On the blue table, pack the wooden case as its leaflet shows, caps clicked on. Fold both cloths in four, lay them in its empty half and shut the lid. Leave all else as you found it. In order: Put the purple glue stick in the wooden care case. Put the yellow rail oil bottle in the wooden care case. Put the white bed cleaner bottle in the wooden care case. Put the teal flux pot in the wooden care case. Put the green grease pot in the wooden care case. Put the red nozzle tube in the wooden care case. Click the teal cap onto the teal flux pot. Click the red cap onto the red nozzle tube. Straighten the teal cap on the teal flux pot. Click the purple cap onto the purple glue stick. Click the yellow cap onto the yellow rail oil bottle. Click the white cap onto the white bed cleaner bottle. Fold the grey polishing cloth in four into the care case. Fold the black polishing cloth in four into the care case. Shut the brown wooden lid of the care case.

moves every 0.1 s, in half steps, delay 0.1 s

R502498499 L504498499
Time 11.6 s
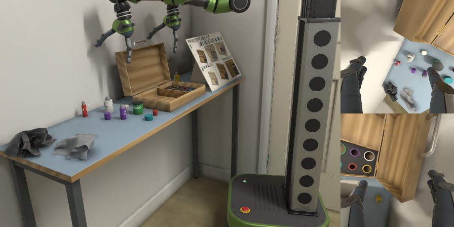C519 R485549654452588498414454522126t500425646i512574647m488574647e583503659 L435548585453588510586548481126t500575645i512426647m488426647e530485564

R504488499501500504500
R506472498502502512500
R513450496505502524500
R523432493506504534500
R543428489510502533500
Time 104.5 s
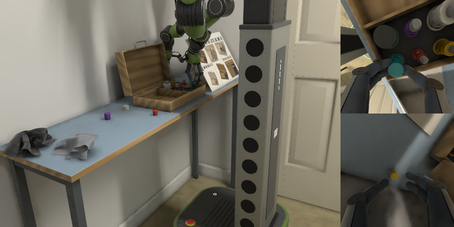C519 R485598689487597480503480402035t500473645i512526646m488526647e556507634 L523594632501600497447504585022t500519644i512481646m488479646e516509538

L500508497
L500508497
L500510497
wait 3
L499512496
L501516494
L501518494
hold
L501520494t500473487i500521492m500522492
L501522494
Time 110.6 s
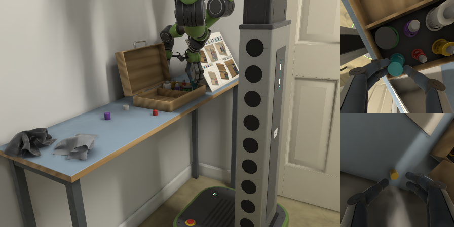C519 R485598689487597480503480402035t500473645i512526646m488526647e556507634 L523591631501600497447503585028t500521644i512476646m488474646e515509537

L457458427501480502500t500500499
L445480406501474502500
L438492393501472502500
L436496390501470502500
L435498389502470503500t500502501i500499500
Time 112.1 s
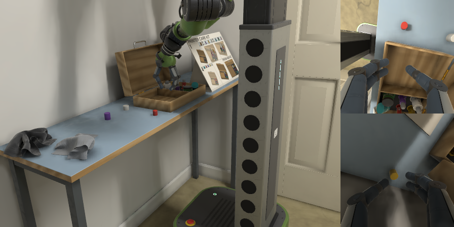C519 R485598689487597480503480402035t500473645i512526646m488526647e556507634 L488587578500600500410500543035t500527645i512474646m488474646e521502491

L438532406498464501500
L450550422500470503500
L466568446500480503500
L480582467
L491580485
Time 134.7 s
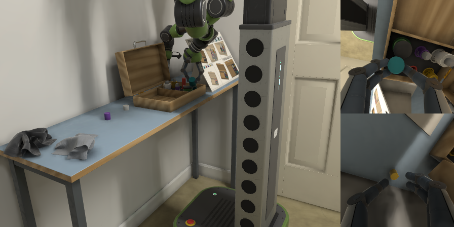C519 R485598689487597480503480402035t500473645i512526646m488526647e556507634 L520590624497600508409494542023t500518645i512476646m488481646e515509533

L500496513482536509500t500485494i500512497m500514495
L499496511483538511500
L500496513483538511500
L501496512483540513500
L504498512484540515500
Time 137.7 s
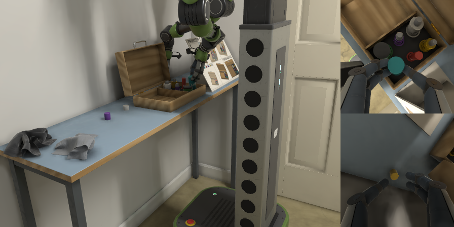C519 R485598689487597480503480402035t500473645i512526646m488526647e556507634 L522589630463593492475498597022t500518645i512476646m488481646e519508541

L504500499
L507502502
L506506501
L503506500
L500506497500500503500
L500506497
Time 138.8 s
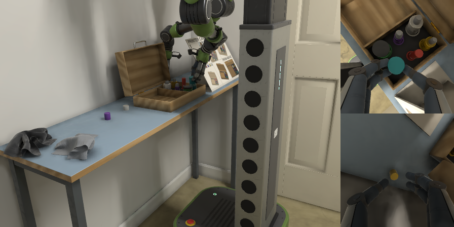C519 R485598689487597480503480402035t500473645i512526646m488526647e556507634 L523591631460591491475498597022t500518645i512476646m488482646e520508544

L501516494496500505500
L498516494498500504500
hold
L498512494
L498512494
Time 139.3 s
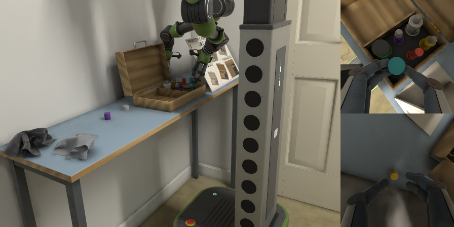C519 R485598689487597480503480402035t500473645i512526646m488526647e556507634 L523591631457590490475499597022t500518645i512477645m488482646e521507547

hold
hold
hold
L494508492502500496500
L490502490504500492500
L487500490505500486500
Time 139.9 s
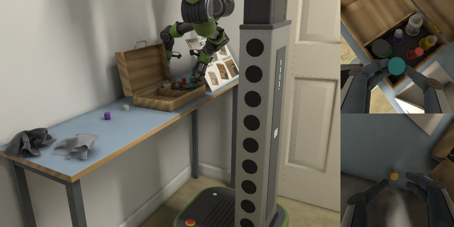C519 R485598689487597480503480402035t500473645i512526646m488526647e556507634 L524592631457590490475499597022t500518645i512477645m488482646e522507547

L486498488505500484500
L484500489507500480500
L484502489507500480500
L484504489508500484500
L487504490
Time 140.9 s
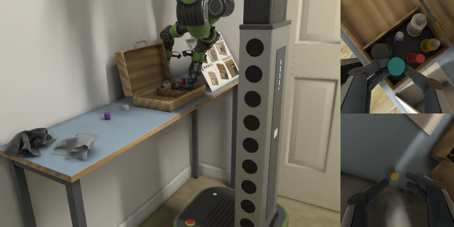C519 R485598689487597480503480402035t500473645i512526646m488526647e556507634 L520591630470595495475497597022t500518645i512477645m488482646e517509538

L508514497496500511500
L508514497496500511500
L508514497
L505514496
L502514496500500503500
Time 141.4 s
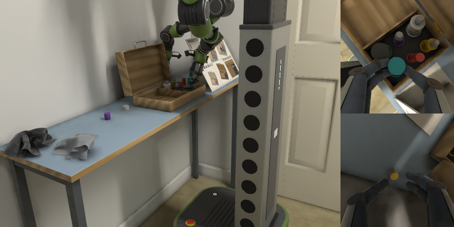C519 R485598689487597480503480402035t500473645i512526646m488526647e556507634 L521591630464593493475498597021t500518645i512477645m488483646e518508542

hold
hold
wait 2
L500506493
L500500493
L500494493
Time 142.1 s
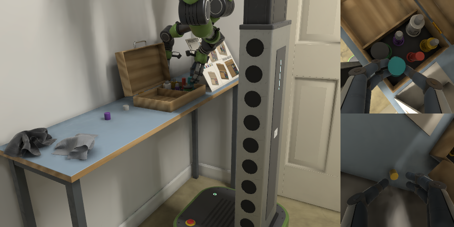C519 R485598689487597480503480402035t500473645i512526646m488526647e556507634 L521592631463593493475498597021t500518645i512477645m488483646e519508542

L500490493
L502490496500500497500
L507492500502500496500t500489496i500509498m500512495
L514494505502500493500t500491497i500507498m500510496
L518498507504500492500
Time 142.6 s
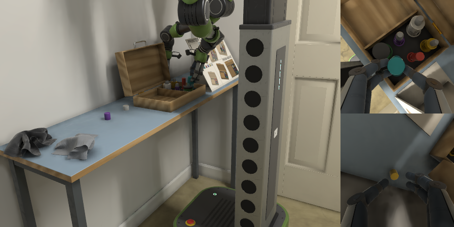C519 R485598689487597480503480402035t500473645i512526646m488526647e556507634 L521590630464593493475498597021t500518645i512476646m488484646e518508541

L518498507504500489500
L518498507504500489500m500509496
L514498505
L510500503504500495500
hold
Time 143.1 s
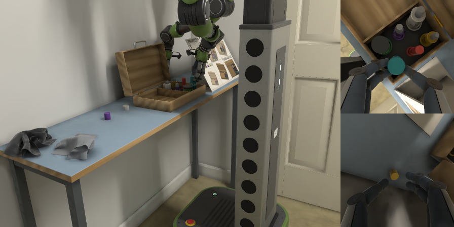C519 R485598689487597480503480402035t500473645i512526646m488526647e556507634 L525590632470595495475497597021t500518645i512476646m488483645e518508541

L504500499
hold
hold
hold
L500500500496492498500
L500500500495486496500
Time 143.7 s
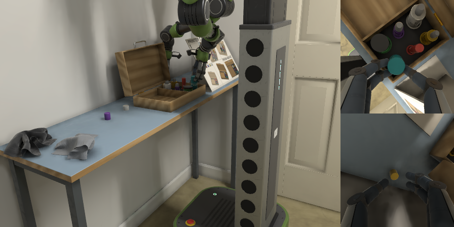C519 R485598689487597480503480402035t500473645i512526646m488526647e556507634 L525590632471595496475497597021t500518645i512476646m488483645e518508541

L500502503495480496500
L500504503496480498500
L500506500497484500500
L500508500
L500512497
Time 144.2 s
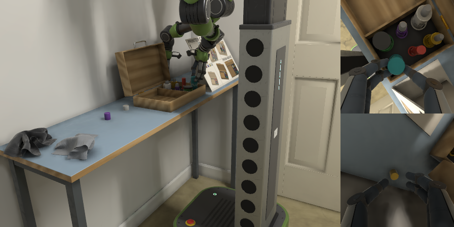C519 R485598689487597480503480402035t500473645i512526646m488526647e556507634 L525591633473596490464500593021t500518645i512476646m488483645e520508545

L500514497
L500514497
L500514497
L500514497
L500514497
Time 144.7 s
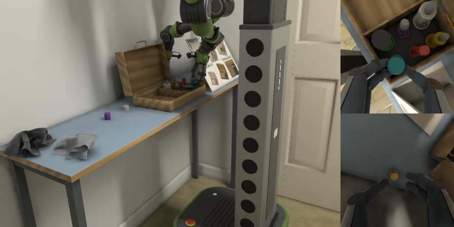C519 R485598689487597480503480402035t500473645i512526646m488526647e556507634 L525594633473596489463500593021t500518645i512476646m488483645e520507547

hold
L500506497
hold
hold
L500500497
hold
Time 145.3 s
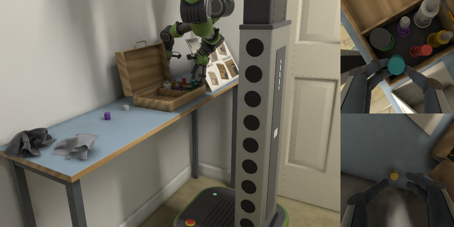C519 R485598689487597480503480402035t500473645i512526646m488526647e556507634 L525596633473596489463500593021t500518645i512476646m488483645e521507548

hold
Lt500496499i500504499m500505499
Lt500499500i500501500m500501500
Lt500501500i500498500m500498500
Lt500503500i500497500m500497500
Lt500504500i500496500m500496500
Lt500510500i500492500m500490500
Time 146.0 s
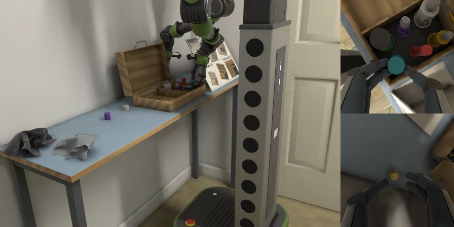C519 R485598689487597480503480402035t500473645i512526646m488526647e556507634 L525596633473596489463500593025t500520645i512474646m488482646e521507548

Lt500511500m500488500
Li500496500m500490501
Lt500505500i500501500
Li500501500
Lm500497500
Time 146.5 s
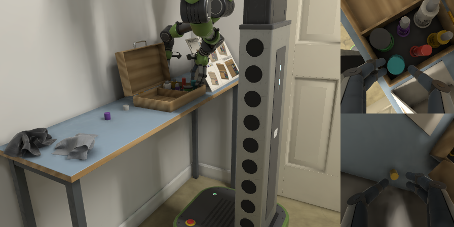C519 R485598689487597480503480402035t500473645i512526646m488526647e556507634 L525596633473596489463500593046t500532645i512467646m488470646e521507548

hold
Lm500497500
Lm500497501
Lm500497501
Lm500497501
Lm500497501
hold
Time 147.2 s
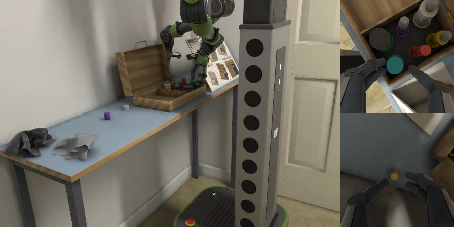C519 R485598689487597480503480402035t500473645i512526646m488526647e556507634 L525596633473596489463500593047t500533645i512468646m488468647e521507548

hold
L501480494507498502500m500497500
L498460491514494505500
L487436480520484503500m500499500
L474426467522474499500m500501500
L457438450517466492500m500502500
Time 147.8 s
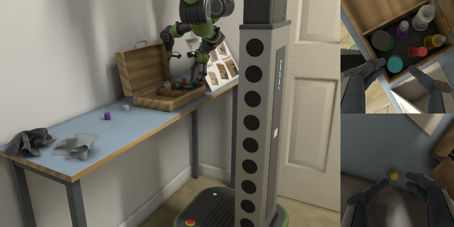C519 R485598689487597480503480402035t500473645i512526646m488526647e556507634 L525591632472596493461495592049t500533645i512468646m488466647e519508544

L442456441511460489500
L433476436507458487500
L428486432506456485500
L426492430506456485500
L426494430506456485500
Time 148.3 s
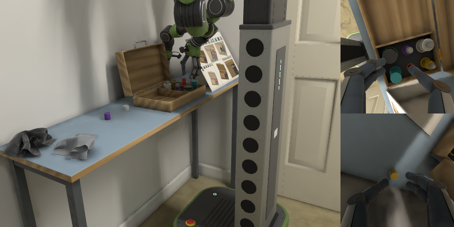C519 R485598689487597480503480402035t500473645i512526646m488526647e556507634 L514583622480598495439491579048t500533645i512468646m488467647e514509530

L424494427505456486500
L421496427505456486500
L414498425504456489500
L410500423507458492500
L406502421506460495500
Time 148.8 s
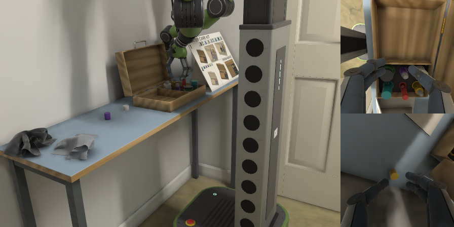C519 R485598689487597480503480402035t500473645i512526646m488526647e556507634 L500582608492600495418496557048t500533645i512468646m488467647e513509517

L404502420505460496500
L402502419505460496500
L402502419505460496500
L404504420505460496500
L404504420506460498500
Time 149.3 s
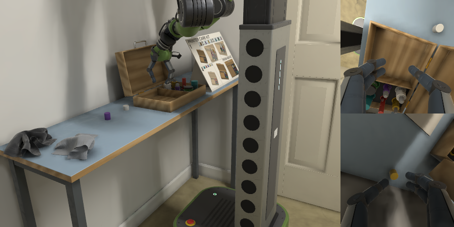C519 R485598689487597480503480402035t500473645i512526646m488526647e556507634 L481583594497600497406498533048t500533645i512468646m488467647e518507507

L402504421504462499500
L401506420504464499500
L400510423502468499500
L400514423500472500500
L399516424498474501500
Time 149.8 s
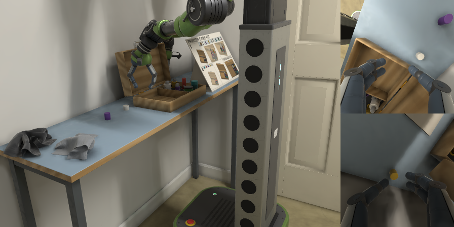C519 R485598689487597480503480402035t500473645i512526646m488526647e556507634 L462584579500600500400500509048t500533645i512468646m488467647e527506508

L399516424500476503500
L399516424500476503500
L399516424500478503500
L400518425498478501500
L401520427498478501500
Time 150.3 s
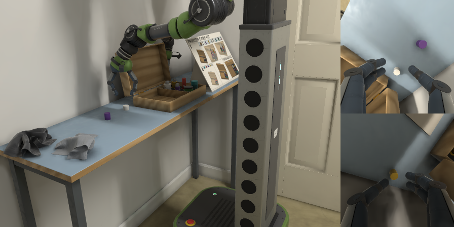C519 R485598689487597480503480402035t500473645i512526646m488526647e556507634 L443587565500600500400500492048t500533645i512468646m488467647e528508517

L417536438498480501500
L435554451498484501500
L461572469
L481580482
L494574492
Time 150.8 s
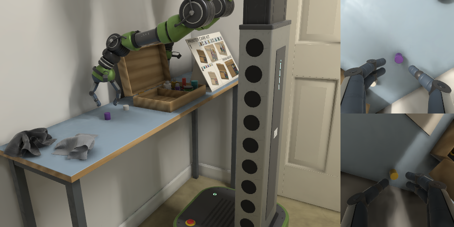C519 R485598689487597480503480402035t500473645i512526646m488526647e556507634 L427595554500600500402500480048t500533645i512468646m488467647e519509525

L500560497
L502538499
L503522500
L502510499
hold
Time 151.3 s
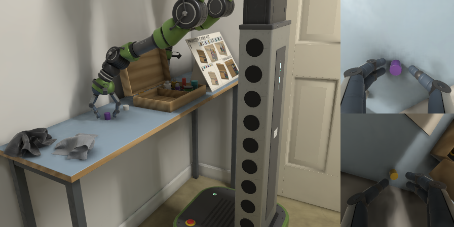C519 R485598689487597480503480402035t500473645i512526646m488526647e556507634 L427606553500600500402500480048t500533645i512468646m488467647e514510527

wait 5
L501498502
hold
hold
hold
Lt500496500i500504500m500505499
Li500505500
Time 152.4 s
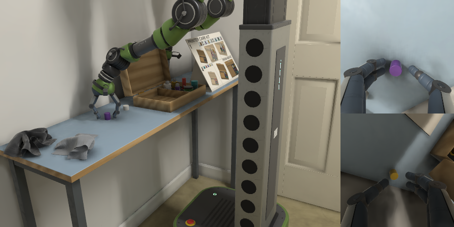C519 R485598689487597480503480402035t500473645i512526646m488526647e556507634 L427607553500600500402500480048t500533645i512468646m488468647e514510527

Lt500496500m500505500
Lt500496500i500505500m500504500
Lt500496500i500505500m500504500
Lt500496500m500505500
Lt500496500i500505500
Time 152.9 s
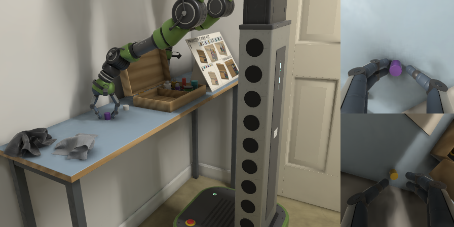C519 R485598689487597480503480402035t500473645i512526646m488526647e556507634 L427607553500600500402500480034t500526645i512475646m488475646e514510527

Lt500496500i500504500m500504500
Lt500496500i500504500m500504500
Lt500496500i500504500m500504500
Lt500496500i500504500m500504500
Lt500496500i500504500m500504500
Lt500496500i500504500m500504500
Lt500496500i500504500m500504500
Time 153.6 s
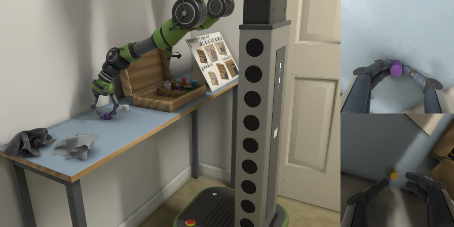C519 R485598689487597480503480402035t500473645i512526646m488526647e556507634 L427607553500600500402500480019t500519645i512483646m488482646e514510527

Lt500501500i500499500m500502500
Lt500490496i500508497m500507497
Lt500480490i500516493m500515493
Lt500472485i500522490m500521490
Lt500474486
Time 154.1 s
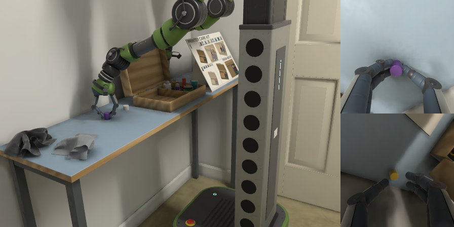C519 R485598689487597480503480402035t500473645i512526646m488526647e556507634 L427607553500600500402500480013t500516644i512485646m488485646e514510527

Lt500476488i500522490m500521491
hold
hold
L503478500
L505456504
L512430509
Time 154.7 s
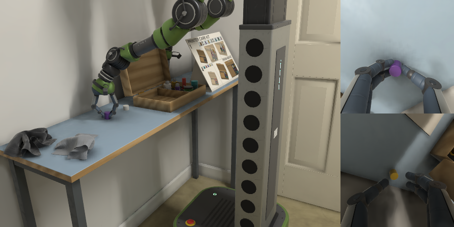C519 R485598689487597480503480402035t500473645i512526646m488526647e556507634 L427606553500600500402500480012t500514643i512485646m488485646e514510527

L524416515
L546418530
L568430543
L585444555
L595454561
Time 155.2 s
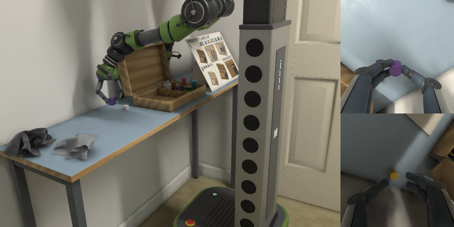C519 R485598689487597480503480402035t500473645i512526646m488526647e556507634 L433592558500600499402500480012t500514643i512485646m488485646e522509523

L599460563
L603462565
L601466569
L600472572
L595480578
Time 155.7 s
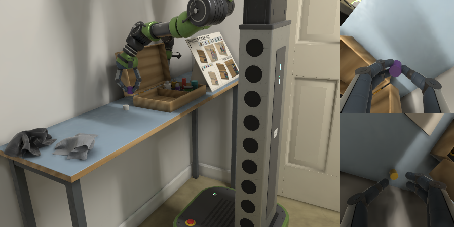C519 R485598689487597480503480402035t500473645i512526646m488526647e556507634 L452584571499600499402499480012t500514643i512485646m488485646e527508514

L593490582502500499500
L591496589
L591498589
L591500592
L591500592t500477489m500521490
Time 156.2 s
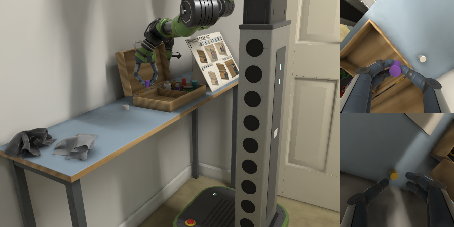C519 R485598689487597480503480402035t500473645i512526646m488526647e556507634 L469582587499600500402499480012t500514643i512485646m488485646e521508512

L589500593
L587500594
L584500597502500496500
L581498599
L577498600502500493500
